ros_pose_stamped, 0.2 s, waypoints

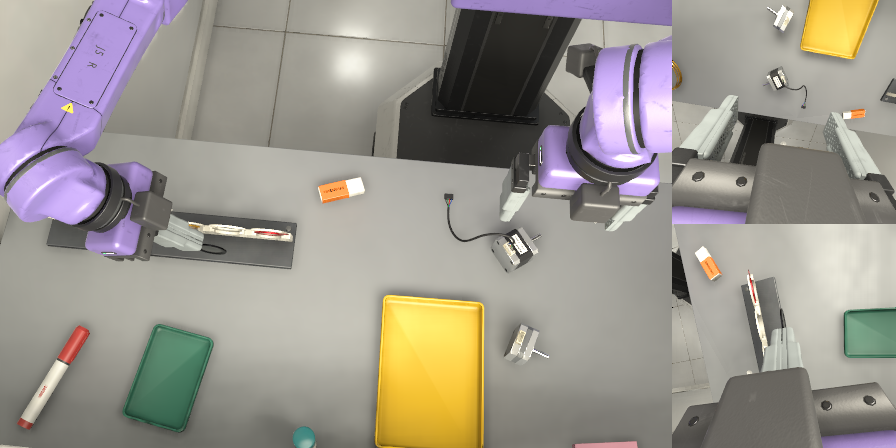R 543 -467 126, -5 50 -87, 100 -4 -8, 0. L 518 -72 255, 0 0 -100, 0 -100 0, 94. Camera 815 -271 916, -36 -3 -93, -10 100 1
right_pose: {position: {x: 0.5427, y: -0.4670, z: 0.1259}, orientation: {x: -0.703, y: -0.663, z: -0.157, w: 0.205}}
right_gripper: {position: 0.0000}
left_pose: {position: {x: 0.5179, y: -0.0718, z: 0.2545}, orientation: {x: -1.000, y: 0.000, z: 0.000, w: 0.000}}
left_gripper: {position: 0.0940}

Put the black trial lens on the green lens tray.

right_pose: {position: {x: 0.5682, y: -0.4724, z: 0.1221}, orientation: {x: -0.704, y: -0.675, z: -0.197, w: 0.098}}
right_gripper: {position: 0.0001}
left_pose: {position: {x: 0.5178, y: -0.0715, z: 0.2547}, orientation: {x: -1.000, y: 0.000, z: 0.000, w: 0.000}}
